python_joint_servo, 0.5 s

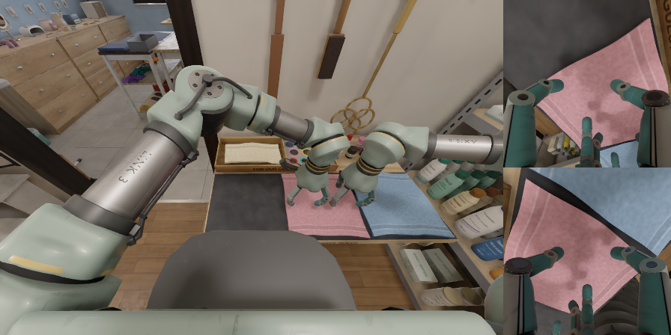R joints 107 61 -121 123 -117 85 35, 400 -313 50, 1 0 -100, -100 -1 -1, 79, tips 0 -47 147, 41 24 147, -41 24 146. L joints 103 -17 -113 81 -95 78 70, 402 -176 52, 0 0 -100, 100 0 0, 79, tips 0 47 147, 41 -24 147, -41 -24 146. Torso joints 268. Base. Head 0 49. Camera 103 -4 540, 66 0 -75, 0 -100 0
right.servo_j([1.862, 1.066, -2.107, 2.143, -2.045, 1.490, 0.609])
right.gripper.move(0.079)
right.move_thumb(0.000, -0.047, 0.147)
right.move_index(0.041, 0.024, 0.147)
right.move_middle(-0.041, 0.024, 0.146)
left.servo_j([1.790, -0.292, -1.977, 1.417, -1.661, 1.362, 1.222])
left.gripper.move(0.079)
left.move_thumb(0.000, 0.047, 0.147)
left.move_index(0.041, -0.024, 0.147)
left.move_middle(-0.041, -0.024, 0.146)
torso.move(0.268)
base.move(0.000, 0.000, 0.000)
head.move(0.000, 0.849)

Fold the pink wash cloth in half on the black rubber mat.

right.servo_j([1.822, 1.063, -2.146, 2.140, -2.080, 1.434, 0.644])
left.servo_j([1.742, -0.311, -2.003, 1.401, -1.684, 1.330, 1.247])
left.move_index(0.041, -0.023, 0.147)
left.move_middle(-0.041, -0.023, 0.147)
torso.move(0.269)
